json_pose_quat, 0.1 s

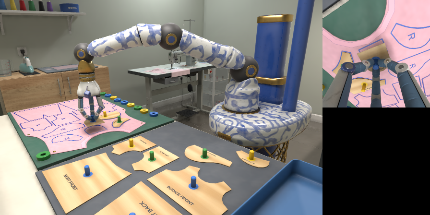R 582 -355 74, 0 -1 -100, 56 -83 1, 9, tips 0 -14 146, 11 6 146, -10 5 146. Base. Camera 908 480 386, -61 -73 -32, -76 65 -3
{"arm": {"position": [0.582, -0.355, 0.074], "rotation": [0.004, 0.956, 0.294, -0.001], "gripper": 0.009, "thumb": [0.000, -0.014, 0.146], "index": [0.011, 0.006, 0.146], "middle": [-0.010, 0.005, 0.146]}, "base": [0.000, 0.000, 0.000]}

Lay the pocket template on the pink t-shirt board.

{"arm": {"position": [0.582, -0.355, 0.073], "rotation": [0.005, 0.955, 0.295, 0.000], "gripper": 0.000, "thumb": [0.000, -0.008, 0.143], "index": [0.003, 0.001, 0.142], "middle": [-0.002, 0.000, 0.142]}}
